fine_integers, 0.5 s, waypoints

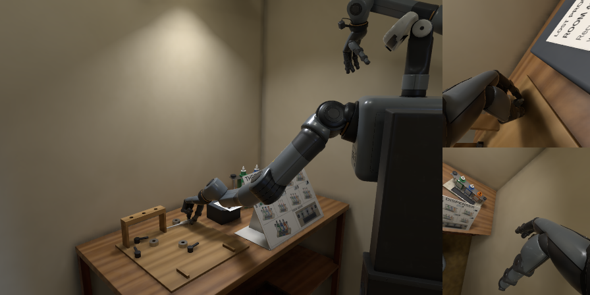R 387 117 691, -7 -39 -92, 89 39 -23, 96, tips 17 -13 122, 29 106 123, 6 107 125, -18 107 121. L 198 774 32, -19 28 -94, -54 -83 -14, 7, tips 17 -30 124, 25 -63 125, 6 -44 75, -13 -40 67. Base. Camera -967 267 653, 93 29 -23, 29 -96 -1
38671,11668,69063,15549,24861,-5628,9600,1684,-1275,12192,2906,10602,12347,560,10705,12460,-1797,10684,12107,19753,77397,3195,-27826,7827,3934,703,1697,-3004,12371,2496,-6326,12524,560,-4387,7482,-1311,-4026,6667,0,0,0

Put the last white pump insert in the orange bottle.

38699,11679,69052,15547,24860,-5629,9600,1682,-1267,12195,2905,10594,12351,560,10697,12462,-1797,10676,12109,19757,77407,3205,-27825,7826,3936,0,1692,-3471,12287,2460,-5654,12455,560,-4407,7533,-1313,-4025,6677,-1,0,-3
